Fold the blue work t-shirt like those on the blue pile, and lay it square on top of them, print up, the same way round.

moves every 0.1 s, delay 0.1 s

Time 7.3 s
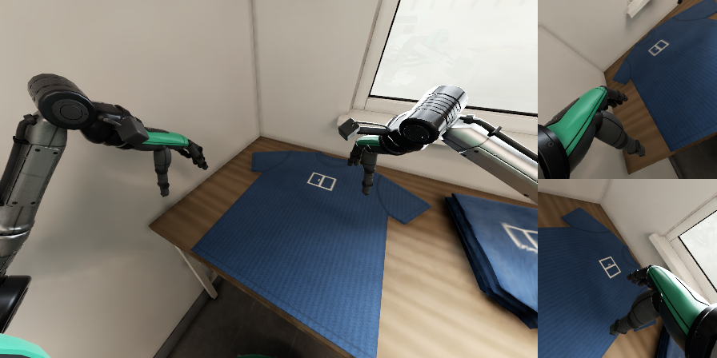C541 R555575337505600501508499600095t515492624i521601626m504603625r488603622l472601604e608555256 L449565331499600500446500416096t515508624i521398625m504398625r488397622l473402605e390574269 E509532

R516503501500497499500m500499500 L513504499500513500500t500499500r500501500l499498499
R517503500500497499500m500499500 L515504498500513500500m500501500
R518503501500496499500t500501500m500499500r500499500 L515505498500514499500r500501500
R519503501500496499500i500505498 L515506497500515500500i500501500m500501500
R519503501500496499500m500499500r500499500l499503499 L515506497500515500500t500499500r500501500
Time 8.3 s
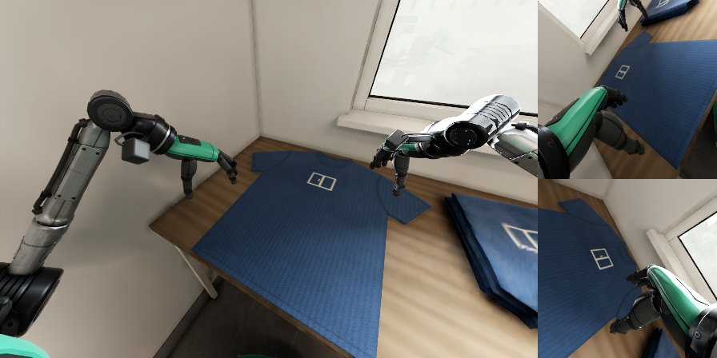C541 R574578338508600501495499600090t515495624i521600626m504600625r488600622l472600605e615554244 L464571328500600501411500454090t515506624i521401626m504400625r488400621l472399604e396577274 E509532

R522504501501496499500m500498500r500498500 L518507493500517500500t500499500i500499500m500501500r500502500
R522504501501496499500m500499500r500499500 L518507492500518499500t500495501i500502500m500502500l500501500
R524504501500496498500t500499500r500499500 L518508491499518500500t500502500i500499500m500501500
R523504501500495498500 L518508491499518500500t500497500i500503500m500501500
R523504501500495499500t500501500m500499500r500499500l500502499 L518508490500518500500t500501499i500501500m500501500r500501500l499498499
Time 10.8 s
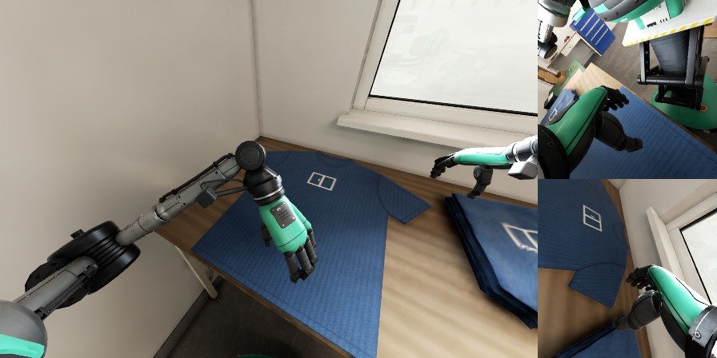C541 R626588340518598508461500592077t515502625i521594625m504593625r488594621l473592608e620550232 L502592293500600500443500582073t515496625i521408626m504408625r488406621l473405607e420577291 E509532

R511502501500498499500t500499500i500499500 L508505487499509500500i500499500m500499500
R511502501500498499500 L507505488499508500500l500501500e506497504
R509501500500498500500 L506504490500507500500e503494506
R507501500 L505503492500506500500e502493506
R504501500 L503502494l499497499
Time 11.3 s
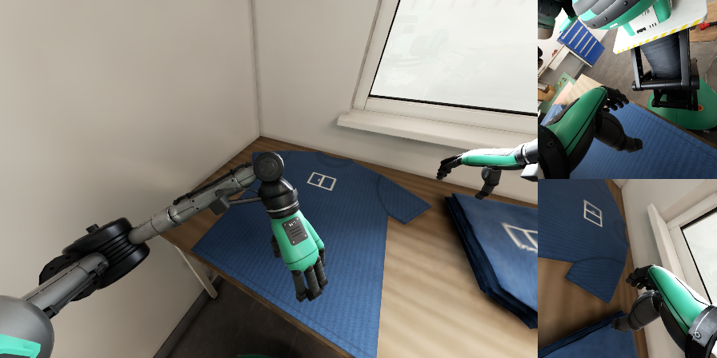C541 R632589340518598508458500591077t515501625i521593625m504593625r488594621l473594607e620550233 L506594287500600500456500590076t515498625i521407626m504408625r488407621l473409609e424577292 E509532

hold
R500499500
hold
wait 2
L500499500 B500500501
B501500506
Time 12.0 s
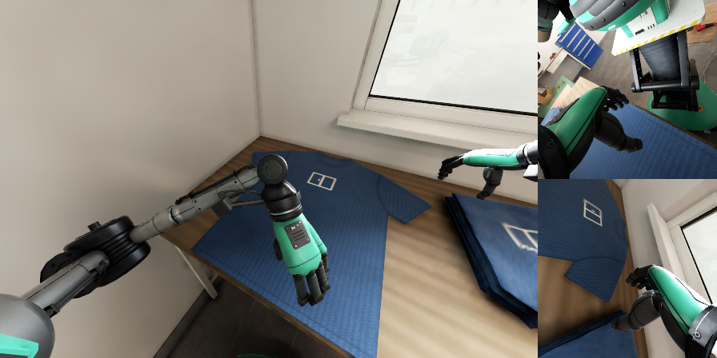C541 R633589340518598508458500591077t515501625i521593625m504593625r488594621l473594607e620550234 L506595286500600500457500590076t515498625i521407626m504408625r488407621l473406607e424576293 E509532

B503501516
B505502528
R499500501500499499500 B506503540
B508503552
B510504562
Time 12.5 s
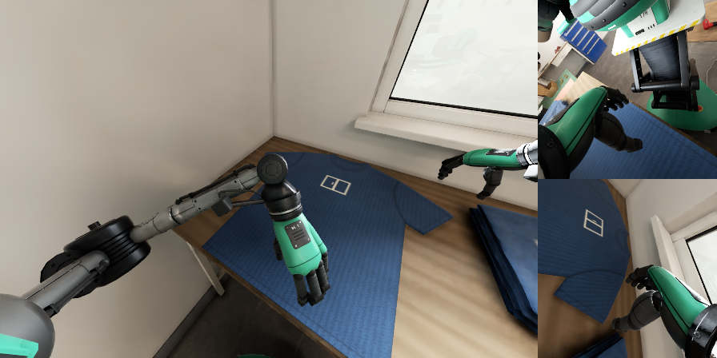C541 R632590340519598509458500591077t515501625i521593625m504593625r488594621l473594607e620550231 L506594286500600500457500590076t515498625i521407626m504408625r488407621l473406607e426576294 E509532

B511505570
B512506576
B513506581
B513506584
B513506585
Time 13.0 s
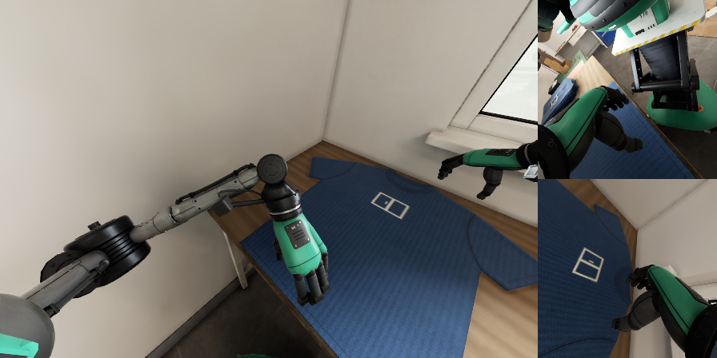C541 R633589340519598509458500591077t515501625i521593625m504593625r488594621l473594607e620550229 L506594286500600500457500590076t515498625i521407626m504408625r488407621l473406607e427576294 E509532

B513506585
B513506582
B512506577
B511505570
B510504562
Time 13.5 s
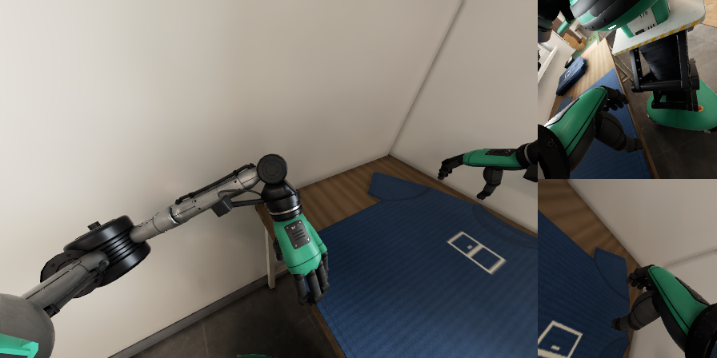C541 R633590340519598508458500591077t515501625i521593625m504593625r488594621l473594607e620550230 L506594286500600499457500590076t515498625i521407626m504408625r488407621l473406607e427576294 E509532

B508504552
B506503541
B505502530
B503501518
hold
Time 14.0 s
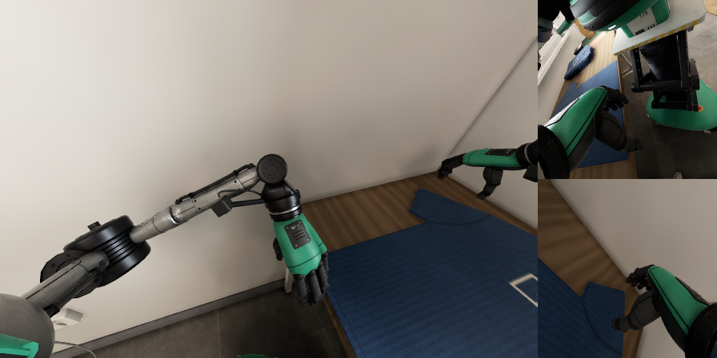C541 R633589340519598509458500591077t515501625i521593625m504593625r488594621l473594607e620550232 L507594286500600500457500590076t515498625i521407626m504408625r488407621l473406607e425576293 E509532

hold
hold
hold
hold
E499500
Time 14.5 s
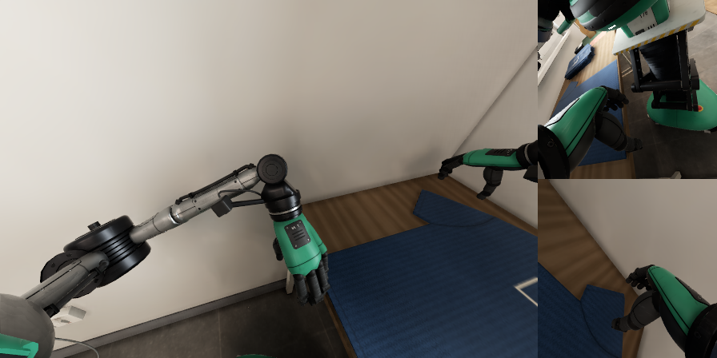C541 R633589340519598509458500591077t515501625i521593625m504593625r488594621l473594607e620550234 L506594286500600500457500590076t515498625i521407626m504408625r488407621l473406607e424576293 E509532

E485502
E459504
E423508
E390511
E365514
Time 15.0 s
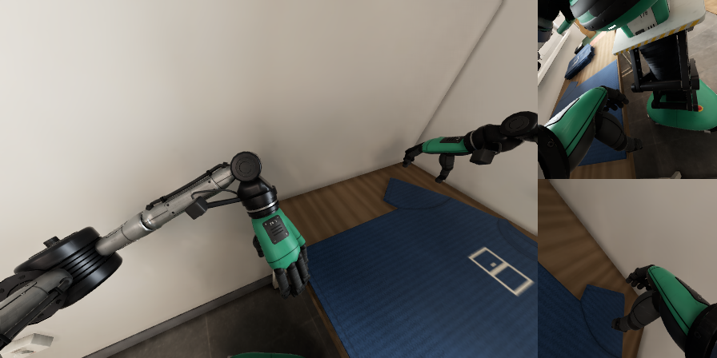C542 R611589362517598512443500582077t515501625i521593625m504593625r488594621l473594607e617550255 L496594287500600500442500582076t515498625i521407626m504408625r488407621l473406607e414576280 E499533

E355515
E359514
E379512
E411509
hold
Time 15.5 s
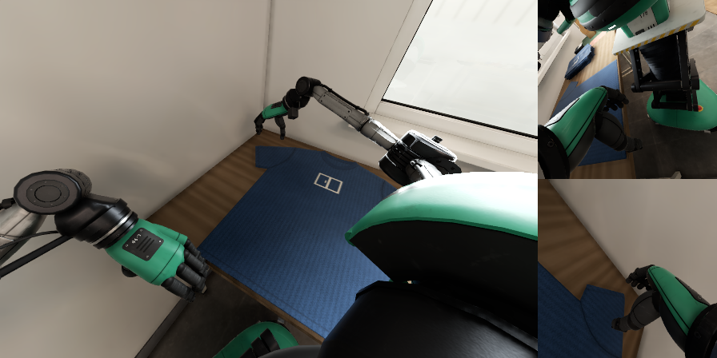C544 R501589405506598520404500527077t515501625i521593625m504593625r488594621l473594607e573550325 L459594275500600500404500527076t515498625i521407626m504408625r488407621l473406607e400575217 E459537

hold
hold
hold
hold
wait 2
R507500506501501500500 L504500505500501500500
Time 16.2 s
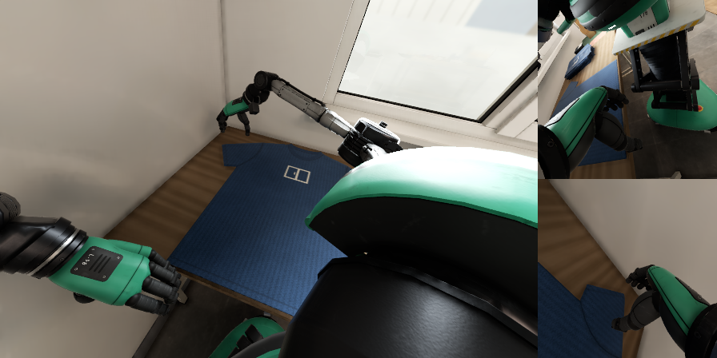C544 R478589404503598521401500515077t515501625i521593625m504593625r488594621l473594607e560550334 L453594270500600500401500515076t515498625i521407626m504408625r488407621l473406607e402575205 E452538

R515501513502502500500 L508501511500502500500
R523502519502503499500 L512503517500503500500
R527504522502503499500 L514504520500503500500
R530505525503504499500 L515505522500504500500
R532507526504505499500 L516506523501505500500
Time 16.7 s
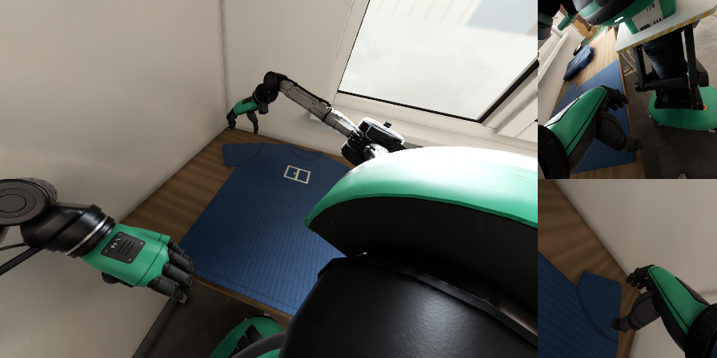C544 R488590412505597523402500519077t515501625i521593625m504593625r488594621l473594607e561549334 L458595276500600499402501519076t515498625i521407626m504408625r488407621l473406607e405575212 E452538

R533508527505505499500 L516508523501505500500
R533510527505505499500 L516509523501505500500e509492524
R532512525505505499500 L515510521501505501500e506488522
R529514523505506499500 L513511519501505501500e507490520
R527515520505505499500 L512512514500505500500e510497516
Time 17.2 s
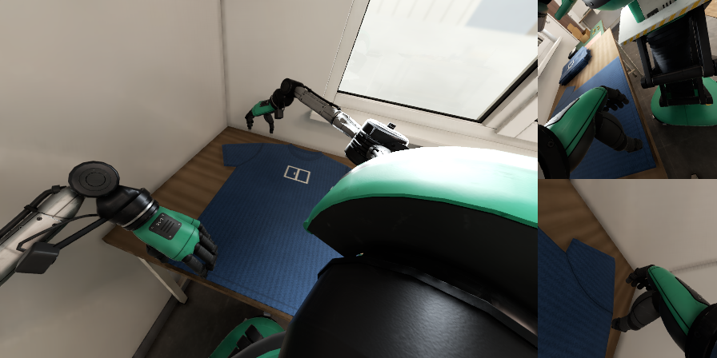C544 R506596426509595531404500528077t515501625i521593625m504593625r488594621l473594607e564550333 L467600288500600500404500528076t515498625i521407626m504408625r488407621l473406607e411572226 E452538

R524515517505505499500 L510512511500504500500
R521516514504503499500 L508513508501503500500
R518518512503501499500 L507514507
R515520511502500499500 L505515505
R514521509502500499500 L505515504
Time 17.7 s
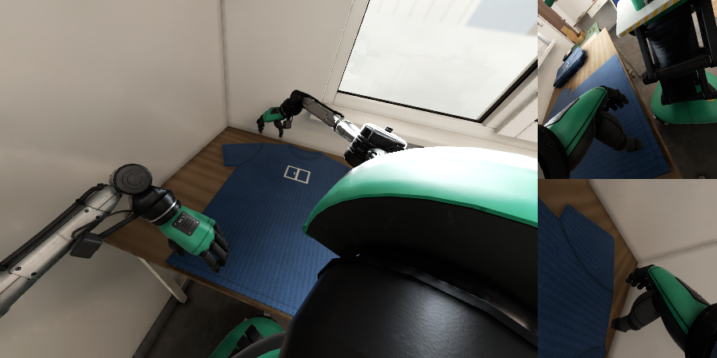C544 R516603433512593535405500532077t515501625i521593625m504593625r488594621l473594607e564551333 L471606293500600500405500533076t515498625i521407626m504408625r488407621l473406607e415573230 E452538

R511520506502500499500 L504514503
R509518505 L503513502
R506515503502500500500 L502511501
R504512502 L501509500
R503507500 L500505499
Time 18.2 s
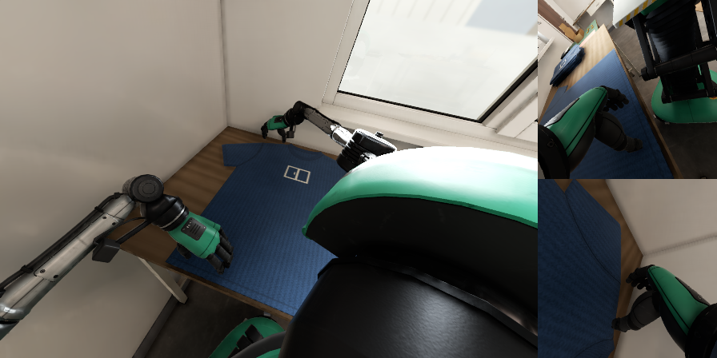C544 R521613435513592538405500532077t515501625i521593625m504593625r488594621l473594607e560555333 L472613294500600500405500532076t515498625i521407626m504408625r488407621l473406607e417575231 E452538

L500502499
R500500500
hold
hold
R502502499 L501502499
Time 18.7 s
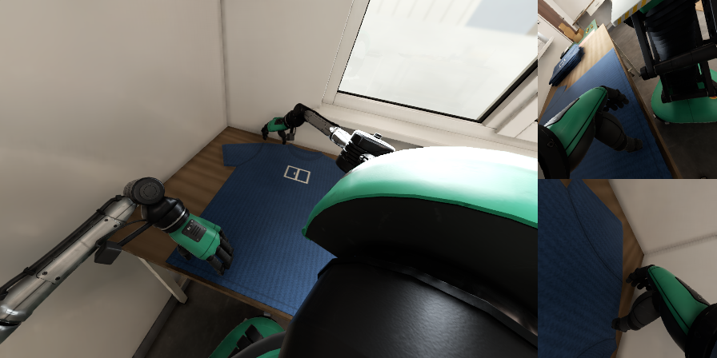C544 R521614436513591538405500532077t515501625i521593625m504593625r488594621l473594607e560556333 L472614294500600500405500532076t515498625i521407626m504408625r488407621l473406607e417575230 E452538

R504504499 L503504499
R505506499 L504506498
R505508499501500501500 L504507499500500499500
R505509498501500502500 L503508499
R505508499 L502508499
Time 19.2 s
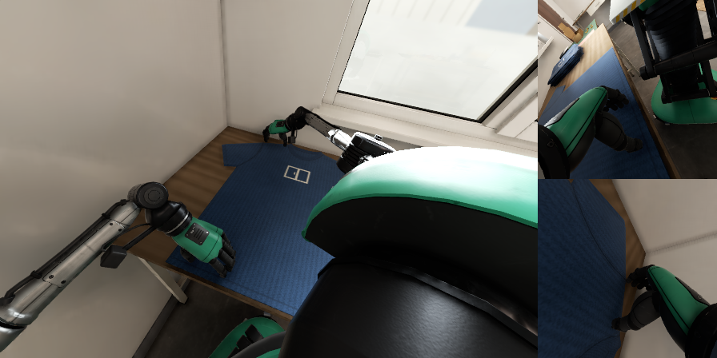C544 R523617435512591539405499532077t515501625i521593625m504593625r488594621l473594607e561557332 L474617293501600500405501532076t515498625i521407626m504408625r488407621l473406607e418576230 E452538

R503507499 L501507499
R501507499 L500507499
R499507499 L500507499499500500500
R499506500 L500507499
R500504501 L500508500
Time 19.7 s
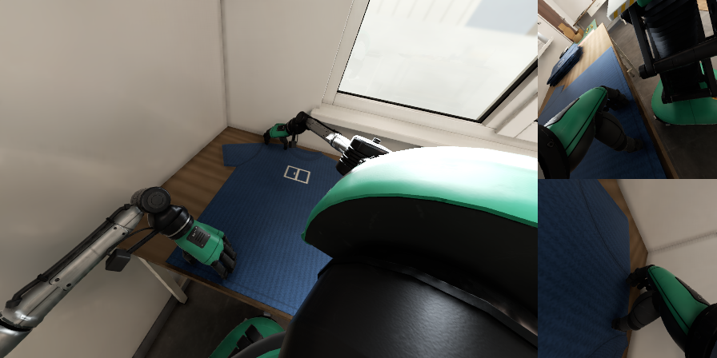C544 R524621435511591539405498532077t515501625i521593625m504593625r488594621l473594607e561559332 L474619294502600500405502532076t515499625i521407626m504408625r488407621l473406607e419578230 E452538

R500502501 Lm500499501
L499509499
Rt500501500 Li500500499
R500501501
Lm500498501
hold
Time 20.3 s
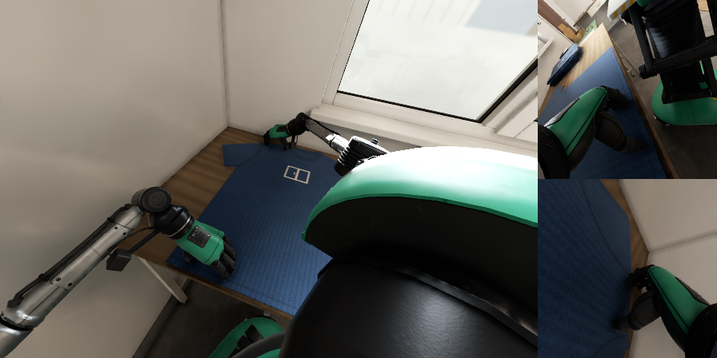C544 R524621435511591539405498532077t515501625i521593625m504593625r488594621l473594607e560559332 L474619294502600500405502532076t515500624i521408625m504409625r488407621l473406607e419578230 E452538

R500501500 L499508500t500499500m499497502
R500503501 L499507500
R500504501 L499506500i500500501
R499504501 L499504500
R500505500t500501500 Lt501499500
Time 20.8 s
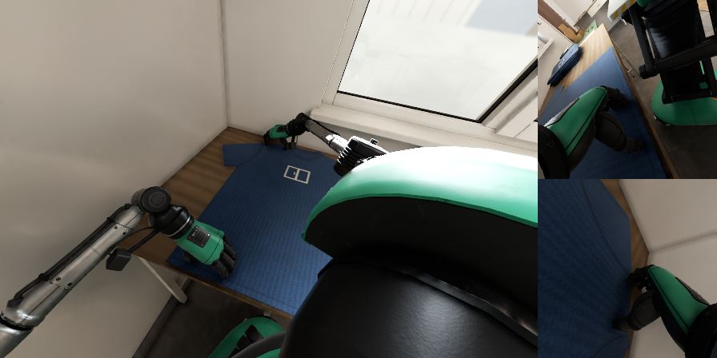C543 R524622435511591539405498532077t514501624i521593625m504593625r488594621l473594607e560559332 L474619294502600500405502532077t515499624i521407625m504408625r488407621l473406607e419578230 E452538

Rt501501500 Lm500497501
Lt501499500i501500500
Ri501500500 Lm500496501
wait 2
Rt502502500 Lt501499500
Rt502503500i501498500r500496500l500497501 Li499500500m500498500r500503500l500501501
R500505501t501507501i500496501m500498500r500493500l500494502 Lt501494500i499502500m500501499r500506500l500504502
Rt501512501i500493501m500496500 L500504499t501489501i499504501m500502500
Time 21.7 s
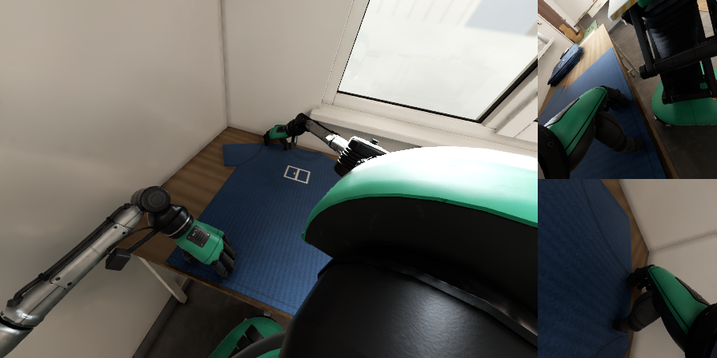C543 R524622435511591539405498533077t514501624i521593625m504593625r488593621l473594608e560559332 L474619294502600500405502532076t515499624i522407626m504408626r488407621l473406608e419578230 E452538

Rt501510501i500494501m500497500r500496500 Lt501488500i500506500m500503500l500504501
Rt502510500i500494500m500498500 Lt501488500i500506500m500504500r500503500
R501506500t502509500i500494500m500497500r500498500l500498500 Lt500492500l500501500
Rt502509500i501494500r500497500l500497500 Li500505500m500505500r500505500l499501499
Rt503506500i501494500m500496500r500496500l500496500 L499503501t500497500i500504500r500505500l499502499
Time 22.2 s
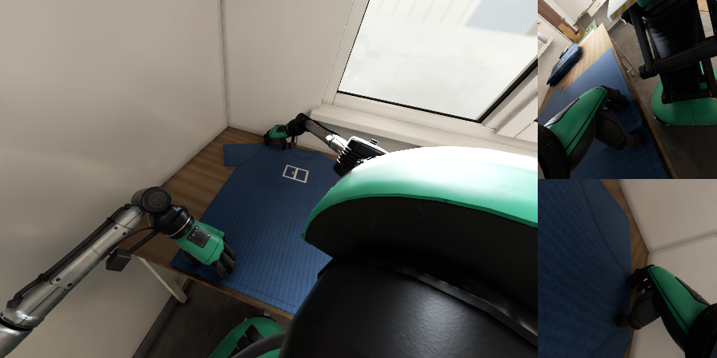C543 R523622435511591540405497532064t513509624i520588626m504589625r488586621l473588609e559560332 L474619294501600500405501532062t515488624i521412626m504411625r488414621l474415610e419578230 E452538

Rm500497500r500495500l500496500 Ll499499499
Rt502502500m500497500l500496500 Lt501500500i500502500r499500500l500502499
Ri501495500r500496500l500497500 Lt500503500i500501500r500498500l499496499
Rt502503500m500498500l500498500 Li500502500m500503501l500498499
Rm500498500 Lt501500500i500501500m500501501r500501500l499499499
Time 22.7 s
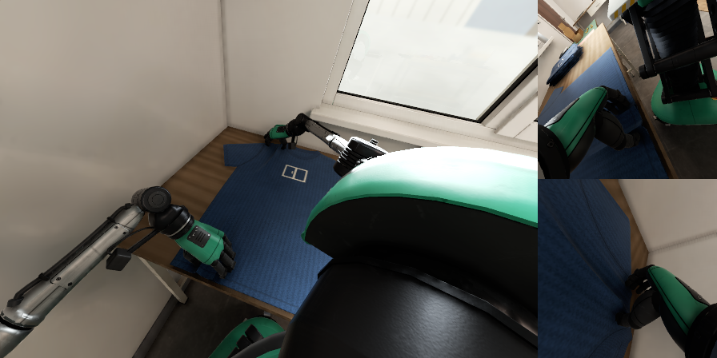C543 R524622435511591540405497532058t513512624i520585625m504584625r488580621l473582609e560560332 L474619294501600500405501532059t515488624i521414625m504413625r487417621l473417610e419578230 E452538

Rt503509500i500492500m500497500r499498500l500499500 Lt500499500i500505500m500505500
Rt503515498i500489499m500495499l500498500 Lt501494500i500503500m500502500r500503500l500502500
Rt503513498r500498500 Lt501484499i500508500m500504500
Rt502508499i501492500m500496500r500496500l500496500 Lt502474495i500512499m500506499r500502500l500502500
Rt501502500m500496500r500495500l500495500 Lt502471493i500516498m500509499r500503500l500503500
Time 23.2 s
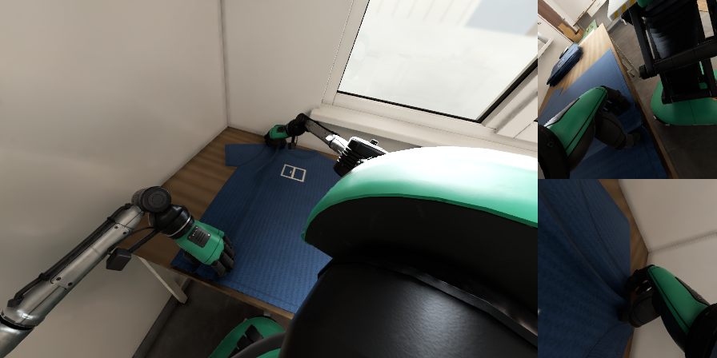C543 R523622435511591540405497532041t514523623i520578625m504579625r487577621l473579609e560560332 L474619294501600500405502532053t515485624i521417625m504416625r488419621l473417609e419578230 E452538

R501506500t501499501r500495500l500495500 Lt502480495i500514498m500510499r500506500l500506500
Rt501498501m500498500r500496500l500496500 Lt501494499i500509499m500507500r500508500l500508500
Rt501499501i501496500m500498501r500497500l500497500 Lt500503502i500504500m500504500r500508500l500508500
Rt501504499i501493499m500497500 Lt499507503i500501500
R502507500r500498500l500498500 Lt499512504i500498501m500500501r500501500l500500501
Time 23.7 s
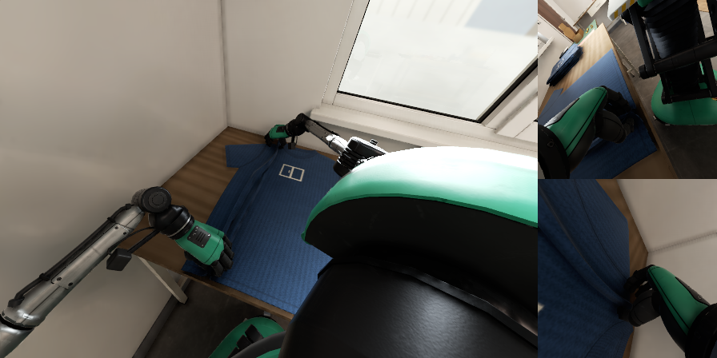C543 R523622435510591540405496532037t515524624i520576625m504575625r487571621l473573609e560560332 L474619294502600499405502532015t516460620i521431624m504428624r488427621l473426609e419578230 E452538

Rt501502500i500495500r500498500l500498500 Lt499517503i500496501m500498501r500497500l500497500
Rt500499501 Lt499515502i500495501
Rt500497501 Lt500514501i500495501m500498501
Rt501499500i501497500r500498500l500498500 Lt500507501i501498501r500501500l500501500
Rt501502499i501495499m500498500 Lt500499501r500505500l500505500
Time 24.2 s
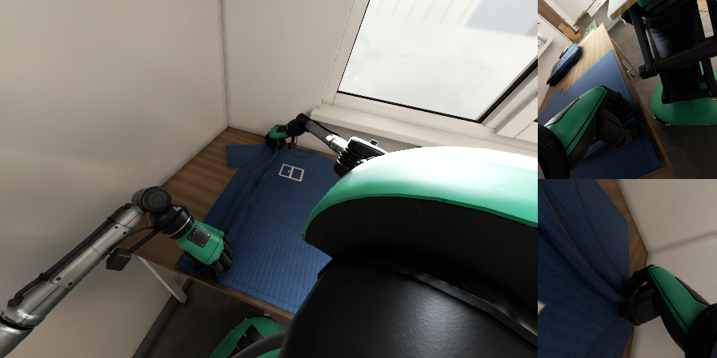C543 R523622435510591540405496532033t514526624i520573625m504573625r487568621l472570609e559560332 L474619294501600500405501532036t515479624i521428625m504427625r488426621l473424609e419578230 E452538

Lt501491499i500503499m500501500
Rt501503500 Lt501484498i500506499m500503500r500504500
Rt501504500i501495500 Lt501482496i500508498m500504499l500502500
Rt501511498i500492499m500497499 Lt502479494i500511498m500506499r500502500l500502500
Rt502519495i500487498m500495499r500499500l500499500 Li500510498m500506499r500503500l500503500
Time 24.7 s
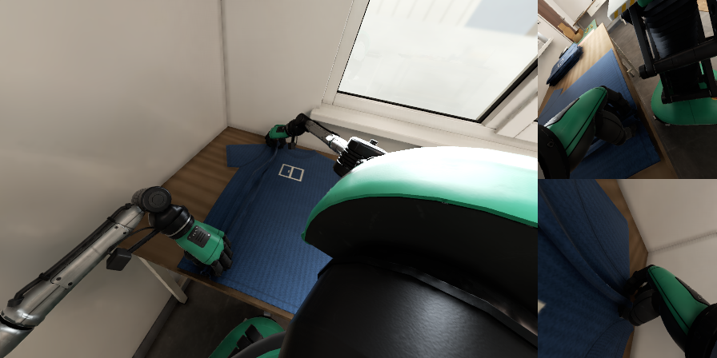C543 R523622435510591540405496532029t515527623i520571625m504571625r487567621l472569609e559560332 L474619294501600500405501532021t516467622i521432624m504429624r488431621l473429609e419578230 E452538

Rt503524491i500483496m500492498r500498500l500498500 Lt501490496i500508498r500504500l500504500
Rt502519493i500485497m500493499r500497500l500497500 Lt500494498i499507499m500504500r500504500l500504500
Ri500489497m500494499r500496500l500496500 Lt500492498i499507499r500503500l500504500
Rt502511496i500488497m500495499r500496500l500496500 Lt501492497i499508498m500503500r500503500
Rt502512495i500487496m500494499r500496500l500496500 Lt501486495i500511497m501505499r500503500l500503500
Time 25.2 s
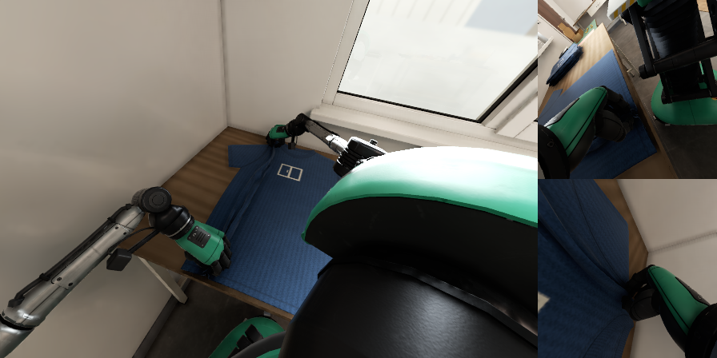C543 R523622435510591540405496532004t516544619i520562624m504563623r487564621l472566609e559560332 L474619294501600499405501532004t516456620i520439624m504436624r488436621l473435609e419578230 E452538

Rt502513494i500486496r500497500l500497500 Lt501486494m501506499r500503500l500503500
Rt502514494i500486496m500494499r500497500l500497500 Lt502484493i500513496r500503500
Rt502515493i500485495m500494498 Lt502483492i499514495m500506498r500503500l500502500
Rt502516493m500493498r500498500l500498500 Lm500506498r500503500l500502500
Ri500484495r500498500l500498500 Li499515495m500506498
hold
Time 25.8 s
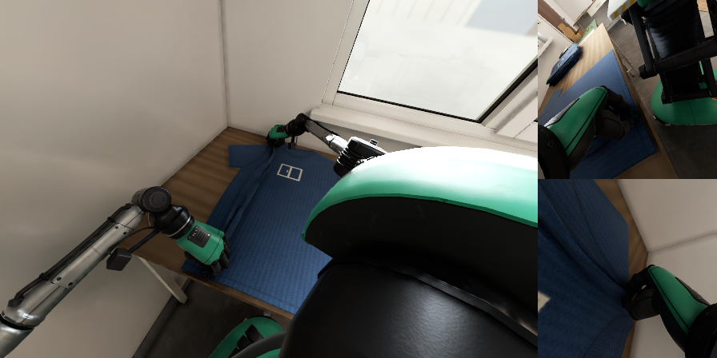C543 R523622435510591540405496532002t516544620i520562624m504561625r487558622l472560609e559560332 L474619294501600499405501532002t517456620i520439624m504439624r488440622l473439609e419578230 E452538

Rt502517492m500492497r500498500 L500503500500500500500t502482492m500506498
Ri501483494l500499500 Lt502482491r500502500l500501500
Rt502518492 Lt502481491i500515495m500506498
Rr500499500 L499503501i500516495m501507498l500501500
Ri499483494m501492497l500499500 Lr500502499
Rt502519491r500499500 Li500516494l500501500
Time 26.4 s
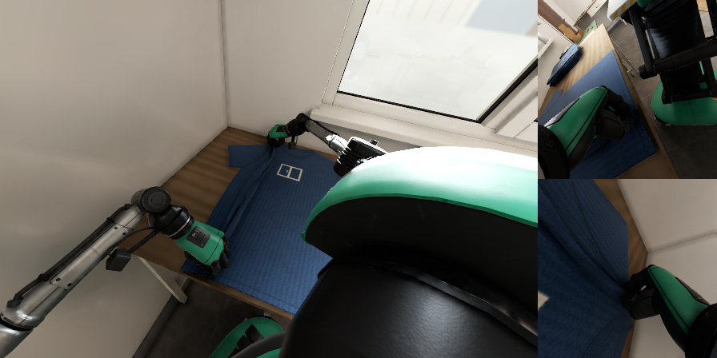C543 R523621436510591540405496532002t517544621i521561625m503561625r487556622l472558609e559560332 L474619294502600500405502532002t517456621i520440625m504440625r487442622l473441609e419578230 E452538

Ri499482494 Lt502480490i500517494m500507497r500503499l500502500
Rr500499500l500499500 Lt502479490
Rm500491496r500499500
hold
Ri499482493r500499500l501499500 Lm500508497
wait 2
R502505501 L499501500r500502500
R502502501 L499498500
R501498501500500499500 L499494501
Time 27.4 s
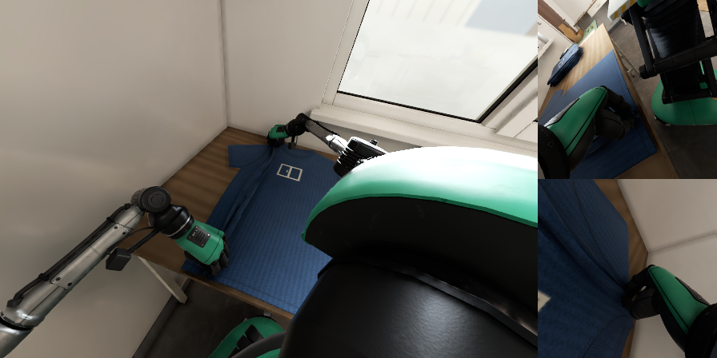C543 R523621435510591540405497532002t516544621i519561625m503560625r487555622l473556609e560560332 L474619294502600500405502532001t517456621i522440625m504440625r487443622l473443609e419578230 E452538

R501493500501500499500 L500490501t501478490
R500488499e510491500 L500487500i498518493l500501500
R500485500501501499500t502516493i501484494m501493497 L500486500r500502499
R499483500502501499500t501509497i501488496m501495498 L499484500t502478489m501509497
R498482500t500505499i501490497m501496499 L498483501t502478489
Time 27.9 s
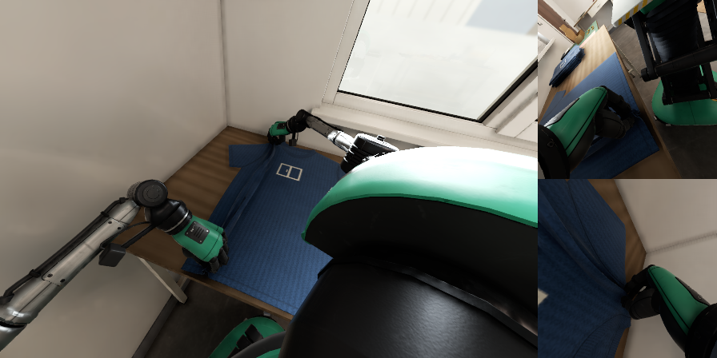C544 R524617435512591540405498533002t516544621i520561625m503560625r487554622l473556609e563556331 L474614293501600500405501532001t517456622i520439626m503440625r487444622l473444609e418576230 E452538

R498481500501499499500r500499500 L498482500i500519493m501509496r501502500e496490503
R498480500501499499500 L498481500l500501500
R498479501502500499500l500499500 L497480501
R497479501502500499500t500508497 L497480501
R496479501502500499500 L496479501500500501500r500502499e495489505
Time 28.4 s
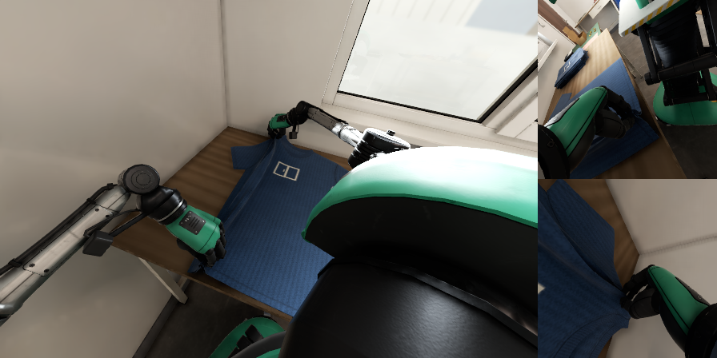C544 R523608435513589543405499532003t517542623i521559625m504559625r487553622l473556609e566553331 L473605294501600500405501533001t517456622i522439626m504440626r488445622l473444609e416573232 E452538

R496478501 L496478502i498519493e491482505
R495477500501500499500 L495478501e490481504
R495476501502500498500 L495477501
R494476501 L495477501t502477488i500520492e494485503
R495476501502500499500 L494477502e493480504
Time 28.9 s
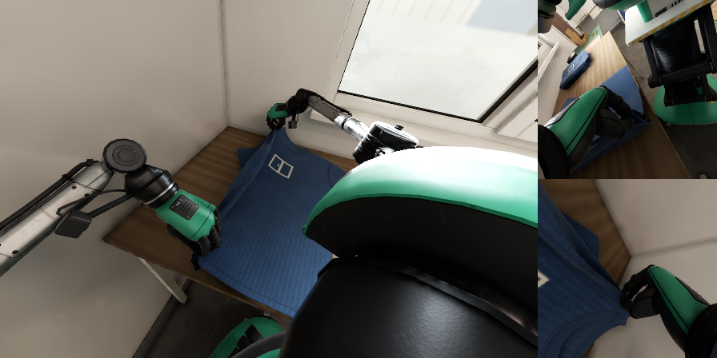C544 R520597436515588545405500532003t517542622i522559625m504559625r487553622l473555609e568549331 L471594294500600500405500533001t517456622i520439626m504441625r487446622l473445609e413565234 E452538

R494476501502500499500 L493477503e492479503
R494477502503500499500 L493477502
R492477502503500499500 L492477502500499500500e495484502
R490477502504500499500 L490477503e494479502
R488477502504500499500 L488477504e494478502
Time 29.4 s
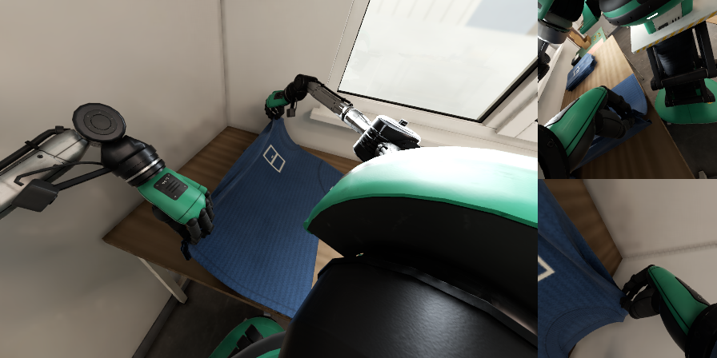C544 R517585437517586549405500532002t517542622i522559625m504559625r487553622l473555609e567546332 L468583295500600500406500533001t517456622i521439626m504441625r487446622l473445609e410556236 E452538

R488478503503500499500 L488478504e495479501
R487477504503500499500 L486478504e495478501
R485478504504500499500 L485478504e495478500
R484480504504500499500 L484479505e496479500
R483480504503500499500 L484479505e497478500
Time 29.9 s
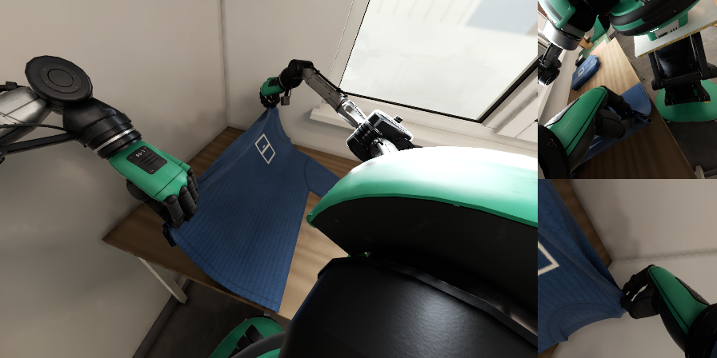C544 R511574439519582554405500532002t517542622i522559625m504559625r487553622l473555609e563545334 L461572298500600500405500532001t517456622i521439626m504441625r487446622l473445609e407545236 E452538

R484480505503500499500 L483480505e498479500
R483481504503500499500 L482481505e499484500
R483482505503500499500 L482481505e500485500
R483483505503500499500 L483482505e500481499
R483484505503500499500 L484483505e501481500
